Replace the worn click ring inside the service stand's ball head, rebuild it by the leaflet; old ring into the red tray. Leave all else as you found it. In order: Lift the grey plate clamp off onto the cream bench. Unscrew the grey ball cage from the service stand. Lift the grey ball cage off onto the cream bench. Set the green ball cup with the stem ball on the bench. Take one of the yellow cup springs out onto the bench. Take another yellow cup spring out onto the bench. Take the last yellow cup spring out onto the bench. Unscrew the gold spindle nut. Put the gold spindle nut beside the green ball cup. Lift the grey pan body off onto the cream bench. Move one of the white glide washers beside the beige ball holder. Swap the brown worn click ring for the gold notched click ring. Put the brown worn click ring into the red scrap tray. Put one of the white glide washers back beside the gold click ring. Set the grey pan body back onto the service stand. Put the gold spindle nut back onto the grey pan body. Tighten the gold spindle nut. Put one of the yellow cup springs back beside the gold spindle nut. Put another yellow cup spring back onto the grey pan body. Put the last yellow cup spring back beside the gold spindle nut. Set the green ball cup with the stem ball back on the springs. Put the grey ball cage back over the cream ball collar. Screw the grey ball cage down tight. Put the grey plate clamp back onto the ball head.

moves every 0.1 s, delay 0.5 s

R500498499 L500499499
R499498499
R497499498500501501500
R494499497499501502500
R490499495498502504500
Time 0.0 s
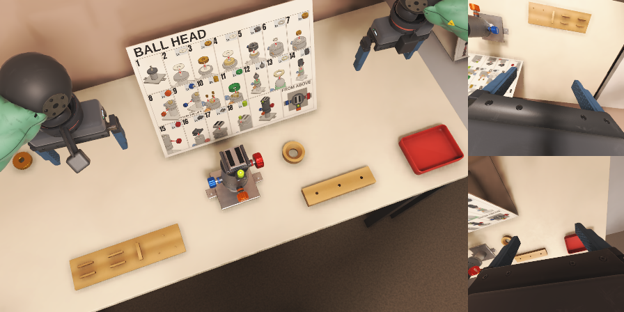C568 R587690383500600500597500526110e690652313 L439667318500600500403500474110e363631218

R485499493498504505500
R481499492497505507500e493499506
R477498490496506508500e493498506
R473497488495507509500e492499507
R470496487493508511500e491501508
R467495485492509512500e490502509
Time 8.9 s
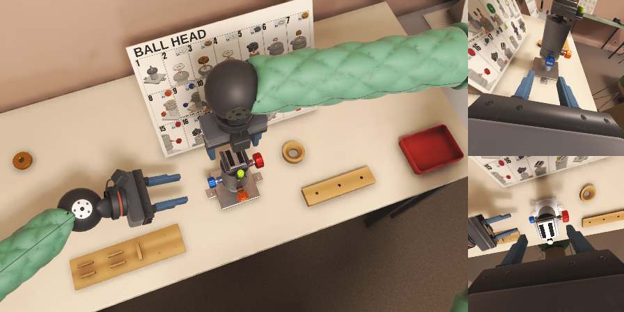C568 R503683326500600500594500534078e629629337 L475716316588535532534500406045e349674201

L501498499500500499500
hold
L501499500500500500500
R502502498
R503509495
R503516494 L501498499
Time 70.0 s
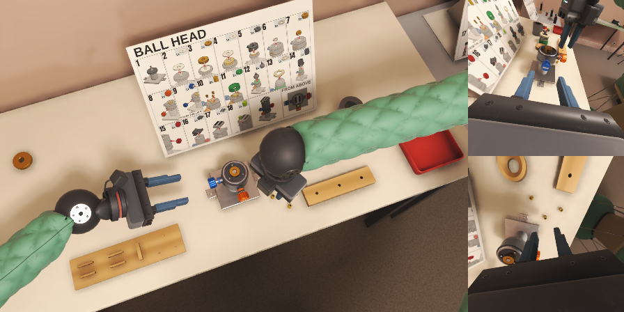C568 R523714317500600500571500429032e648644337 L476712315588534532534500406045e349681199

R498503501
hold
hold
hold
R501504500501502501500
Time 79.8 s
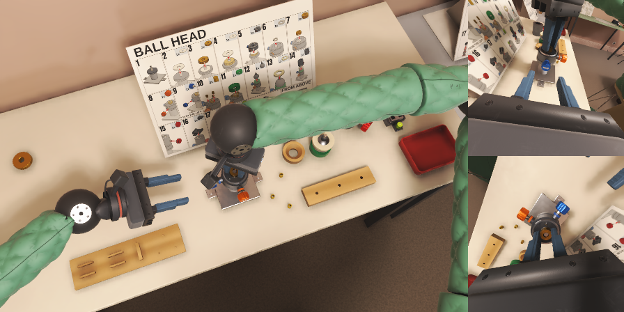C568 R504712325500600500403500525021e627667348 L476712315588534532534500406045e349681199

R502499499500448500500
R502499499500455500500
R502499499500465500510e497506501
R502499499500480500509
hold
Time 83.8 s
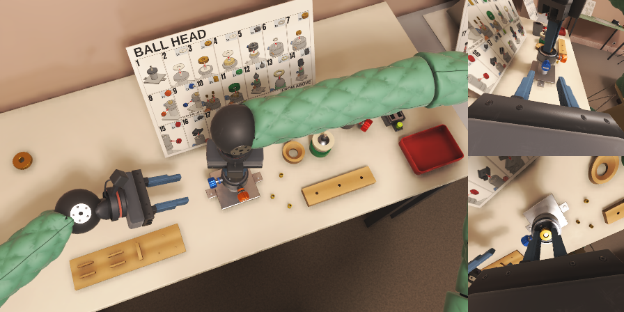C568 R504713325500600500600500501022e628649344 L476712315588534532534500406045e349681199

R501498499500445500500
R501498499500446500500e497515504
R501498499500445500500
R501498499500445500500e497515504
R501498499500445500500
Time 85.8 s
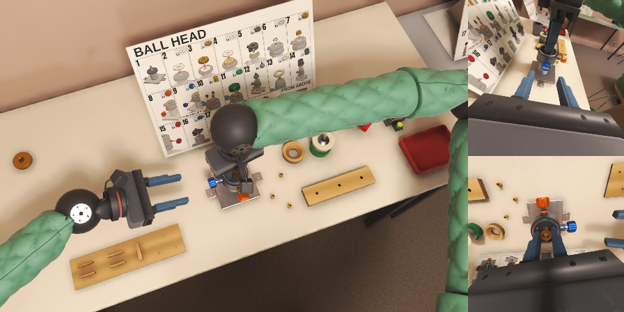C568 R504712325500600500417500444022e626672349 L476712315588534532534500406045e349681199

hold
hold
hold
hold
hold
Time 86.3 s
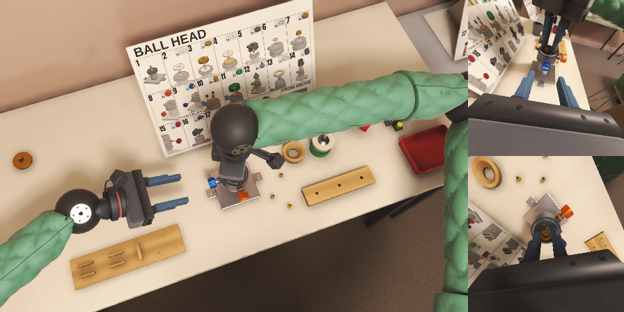C568 R504712325500600500491500400022e626676349 L476712315588534532534500406045e349681199

hold
R501499499500514500500
R501499499500529500500
R501499500500541500500
R501498500500550500500e499492499
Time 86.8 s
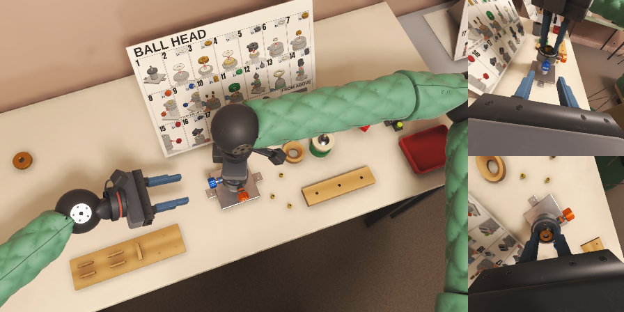C568 R504712325500600500497500400031e626675349 L476712315588534532534500406045e349681199

R501498499500554500500
R501498499500554500500
R501498499500555500500e501493500
R501499499500555500500
R501499499501555500500
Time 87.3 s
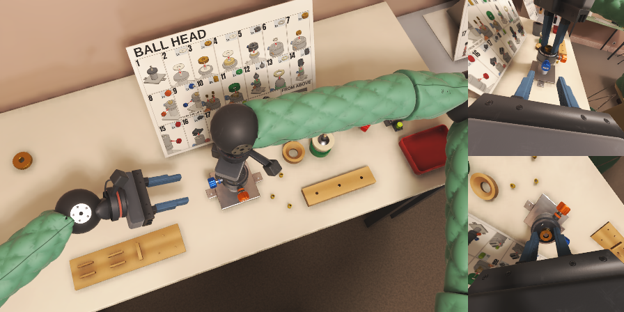C568 R504712325500600500459500409031e626675349 L476712315588534532534500406045e349681199

R501499499500555500500e499492499
R501498499500555500500
R501499499500555500500
R501498499500555500500e499491499
R502498500500554500500
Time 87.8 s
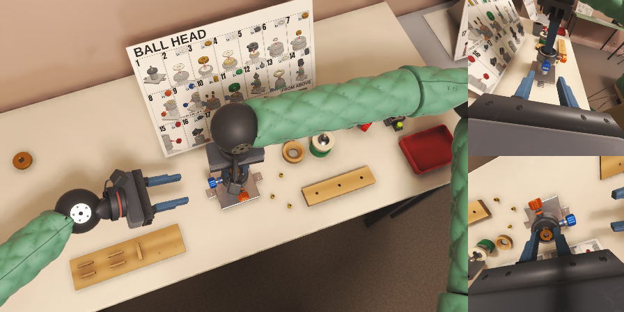C568 R504712325500600500401500488031e627669349 L476712315588534532534500406045e349681199

R501499499500555500500
R501499499500554501500e499490498
R501499499500554500500
R501498499500555500500
R501498499500555500500e498492499
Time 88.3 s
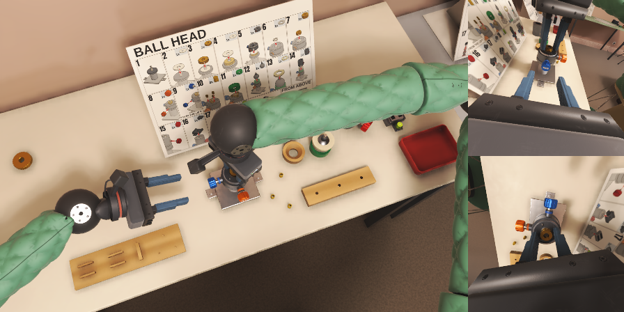C568 R504712325500600500440500580031e628663348 L476712315588534532534500406045e349681199

R502499500500554500500
R501498500500554501500e500490498
R501499499500553501500
R501498499500546500500e497490498
R501499499500534500479
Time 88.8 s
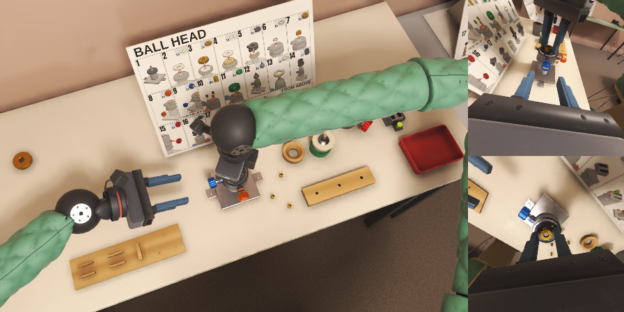C568 R504712325500600500540500592031e628657346 L476712315588534532534500406045e349681199

R501498499500519500500
R501498499500506500500
hold
hold
hold
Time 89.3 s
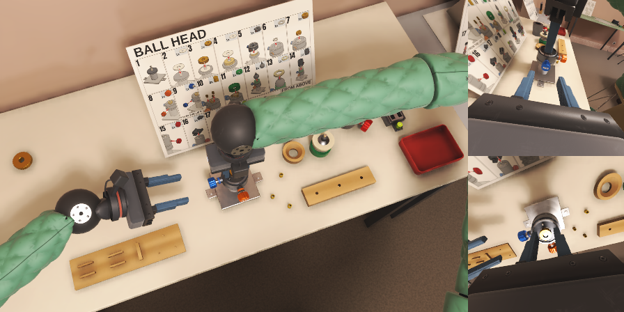C568 R504712325500600500598500519031e628650345 L476712315588534532534500406045e349681199

R502499500500498501500
R502499500500486500500
R502499500500472500500e497509503
R501499499500459500500
R501499499500450500500
R501499499500446500500e496514504
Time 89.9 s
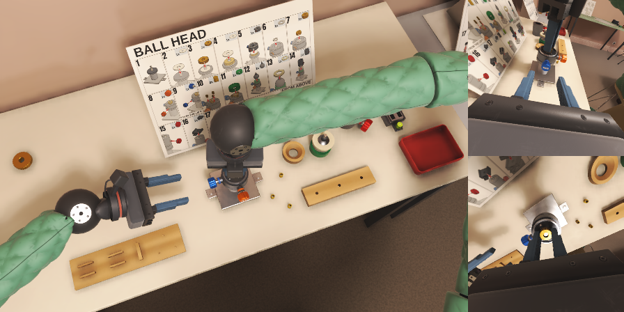C568 R504712325500600500600500502022e628648344 L476712315588534532534500406045e349681199

R501499499500446500500
R501499499500445500500
R501499499500445500500e496515504
R501499499500446500500
R501499499500446500500
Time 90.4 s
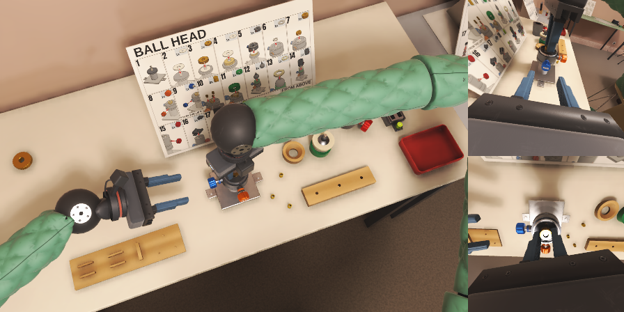C568 R504712325500600500576500565022e628653346 L476712315588534532534500406045e349681199

R501499499500445500500e496513503
R501499499500445501500
R501499499500446501500
R501499499500446500500e497513503
R501499499501446500500
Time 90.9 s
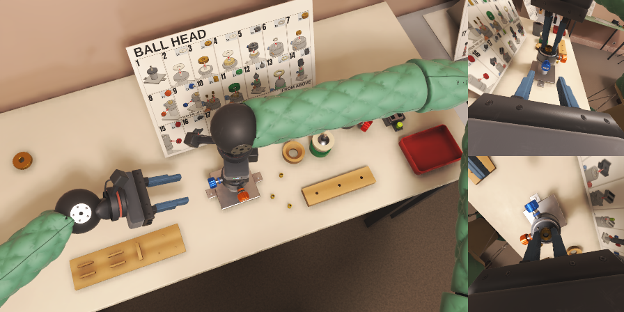C568 R504712325500600500482500598022e628660347 L476712315588534532534500406045e349681199

R501499499500446500500
R501499499500445500500e496512502
R502499499500446501500
R502499499500446500500
R502499499500445500500e498513502
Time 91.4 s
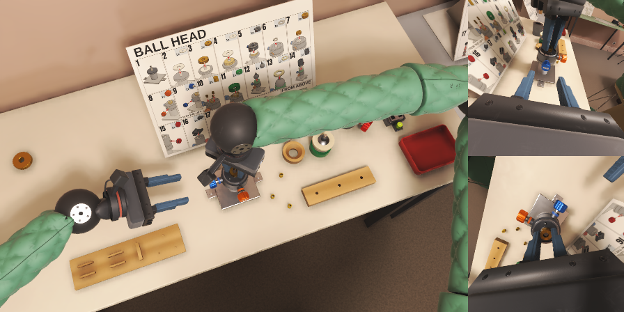C568 R504712325500600500406500534022e627666348 L476712315588534532534500406045e349681199

R502498499500446500500
R502498499500448500500e496509501
R502497499500454500500
R502497499500464500500
R502497499500481500500
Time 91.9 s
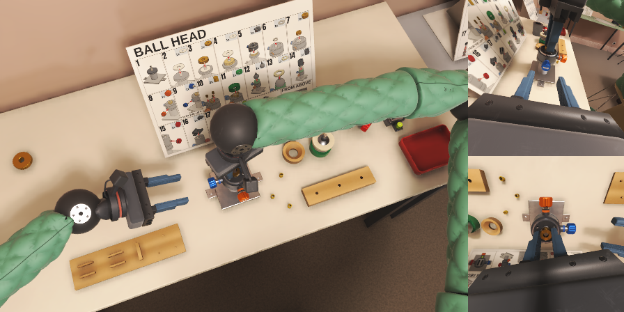C568 R504712325500600500423500436022e626672349 L476712315588534532534500406045e349681199

R502498499500494500500
hold
hold
R502491500500502500500
R504485501500504500500
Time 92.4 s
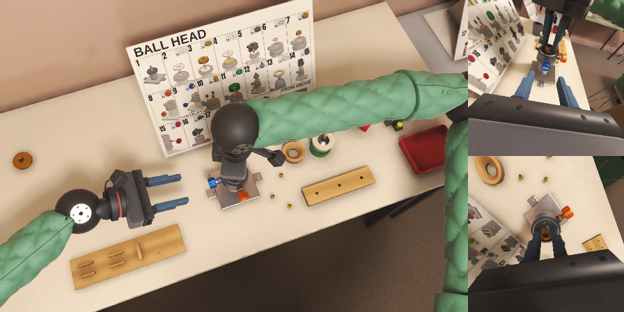C568 R504711325500600500495500400022e626675349 L476712315588534532534500406045e349681199

R509486503500509500500
R514491505500514500500
R517495506500517500500e514495496
R518497507500518500500
R518498507500518500500
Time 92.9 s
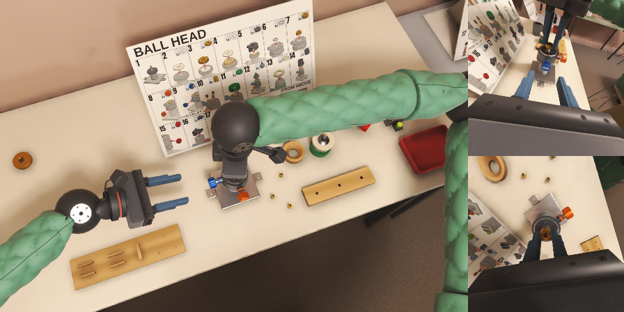C568 R504709325500600500496500400022e626675349 L476712315588534532534500406045e349681199

R518499507500518500500
R517499507500518500500
R518499507500518500500
R518500507500518500500
R518500507500519500500
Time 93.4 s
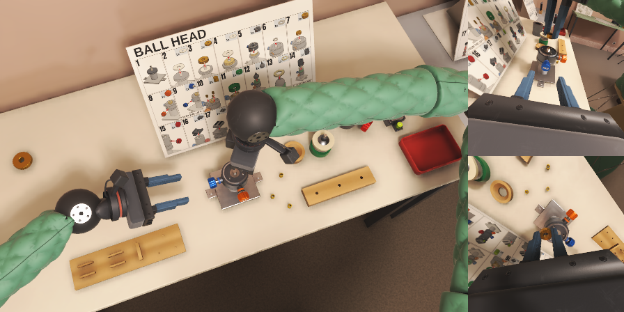C568 R512706329500600500468500405022e634672347 L476712315588534532534500406045e349681199

R517500507500518500500e514500495
R518500507500518500500e516500494
R518501507500518500500e515502494
R518502507500518500500e514503494
R518500507500518500500e514502494
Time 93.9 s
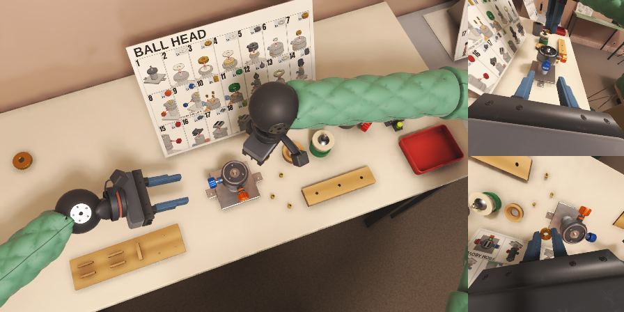C568 R521707333500600500437500422022e644672344 L476712315588534532534500406045e349681199

R518501507500518500500e516501493
R518501507500518500500
R518501507500518500500
R518501507500519500500
R518502507500519500500
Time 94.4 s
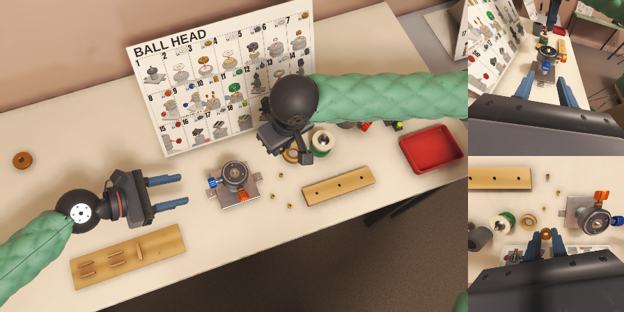C568 R530708337500600500414500448022e654672341 L476712315588534532534500406045e349681199

R518502507500518500500
R517502507500518500500
R517502508500518500500
R518502507500518500500e513500492
R518502507500518500500
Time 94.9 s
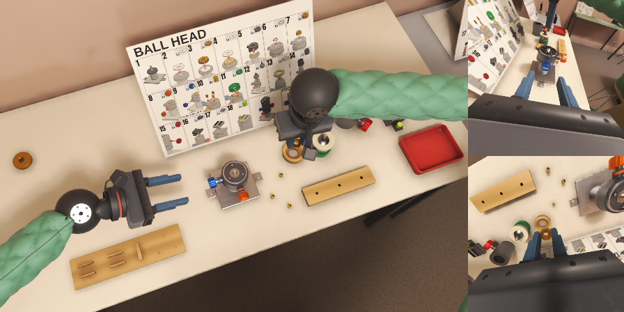C568 R540709341500600500402500482022e663672336 L476712315588534532534500406045e349681199

R517502507500518500500
R518503507500518500500
R518503507500518500500
R518504507500518500500
R518504507500518500500
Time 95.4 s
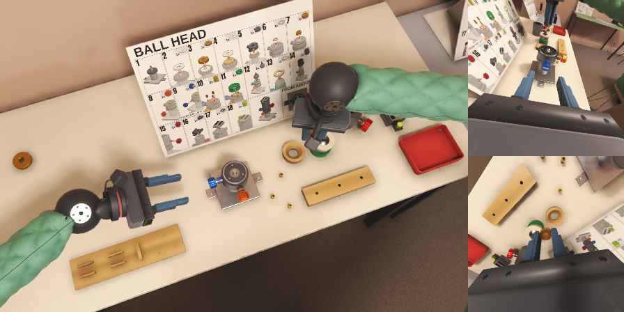C568 R549711346500600500401500517022e672673331 L476712315588534532534500406045e349681199

R518504507500518500500
R517504507500518500500e511501492
R518505507500518499500
R518506507501518499500
R517509507501518500500
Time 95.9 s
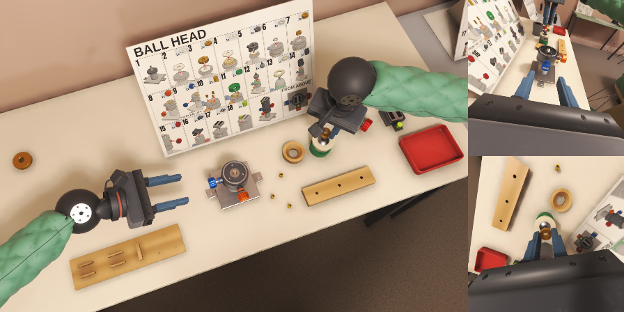C568 R558714350500600500413500549022e680674326 L476712315588534532534500406045e349681199

R516513506500517500500
R510526504500511500500
R504538501
R501535499e500514501
R501525499e499507501
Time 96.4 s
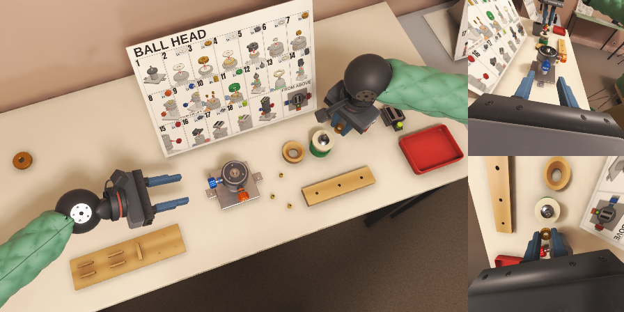C568 R567717355500600500435500576022e687675320 L476712315588534532534500406045e349681199

R500514499
R500508499
R500503499
R501501499500500500512
hold
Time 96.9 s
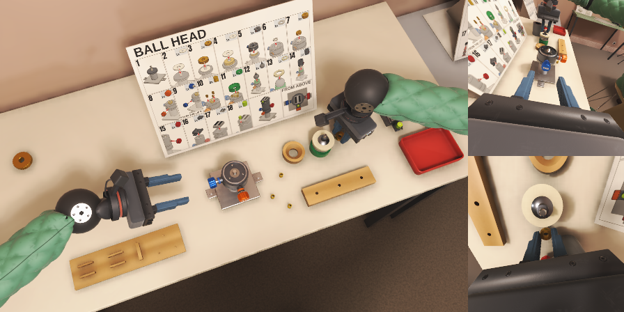C568 R571733356500600500446500584022e691682318 L476712315588534532534500406045e349681199

hold
hold
hold
hold
R500485499 L491495501499505504518
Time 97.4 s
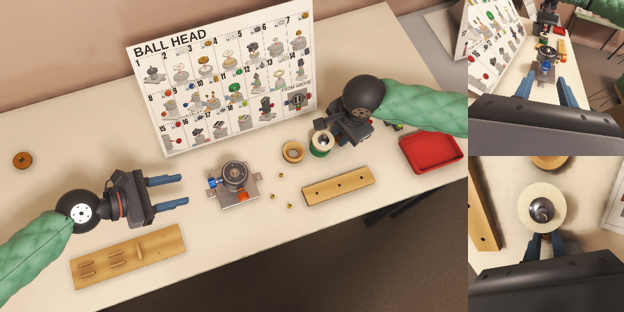C568 R571736356500600500446500584022e691683317 L476712315588534532534500406045e349681199

R498472498500501501540 L479493503498510508500
R486461493500506501540 L462495506498517513500
R472458486500512500540 L448500508498523518500e504488524
R458463480500518499540 L440504510498526521500e505483530
R448472475500523500520 L437505511500527522500e507482534
R444479473499525500500 L435507511502528522500
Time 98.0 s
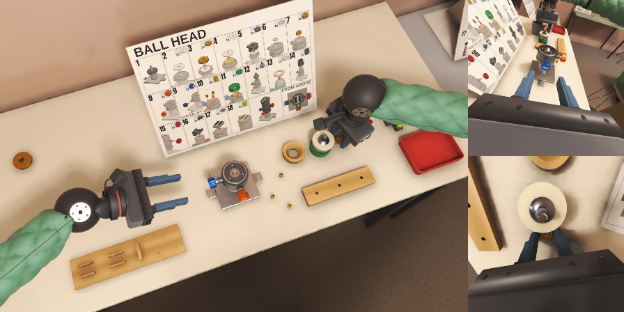C568 R571735356500600500446500584034e691682317 L475711315589536529531500405046e349681199

R443481472499525500500e447482531 L435506512505528522500
R444486472500525501500 L436507513507528522500
R443488471500525501500 L436508513509528521500e508489527
R443492471500525501500 L437508515511527519500e506491519
R445495473500524500500 L437508516513527518500e504496513
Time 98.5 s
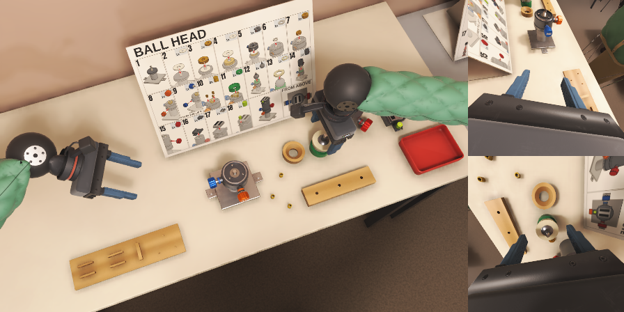C568 R553716348500600501470499595079e677673328 L446713320576564493490501401063e350674209

R451501476500522500500 L435510518515528517500e502499507
R462507481500517501500 L437511519516527516500e500502501
R479512488500510501500 L439512519518527514500e498504494
R496514496 L446513518517525511500
R502514499 L461514513513518508500
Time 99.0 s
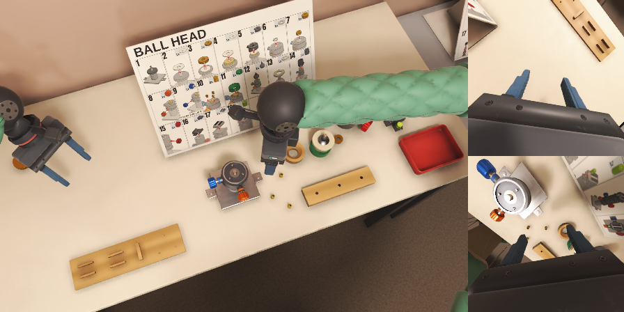C568 R521709333500600500517500598079e646663342 L410717327538589474441501419063e353668220

R502513500 L478515508508511505500
R501507500 L491509504
R501502500 L497503501502501501500
hold
R501498499500500501476
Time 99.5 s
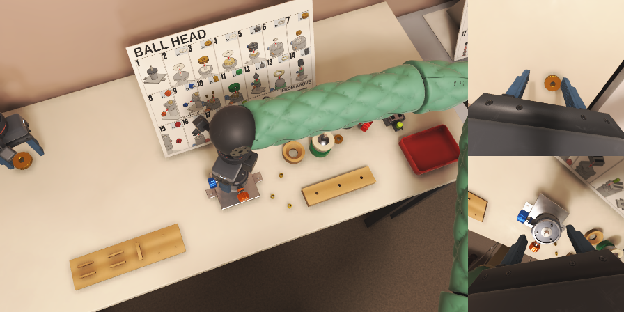C568 R504714325501600500542499591079e628662347 L376724337504600493410501457063e352669216

R501498499
hold
hold
hold
R501499499500500500493
